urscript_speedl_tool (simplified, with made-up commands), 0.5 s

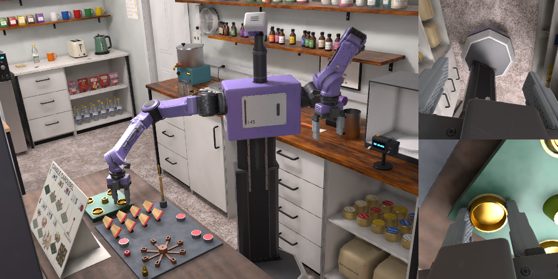R -451 950 1669, 0 100 0, -99 0 11, 44. L 414 630 1529, 0 100 0, -94 0 -34, 94. Base. Camera 987, -2 38 93, 100 7 0

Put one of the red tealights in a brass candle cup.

right: speedl(in_tool([0.000, -0.001, -0.017, 0.00, 0.00, 0.00]), a=5)
right: rq_move(94)
left: speedl(in_tool([0.000, 0.000, 0.000, 0.00, 0.00, 0.00]), a=5)
left: rq_move(0)
set_base([0.000, 0.000, 0.000])
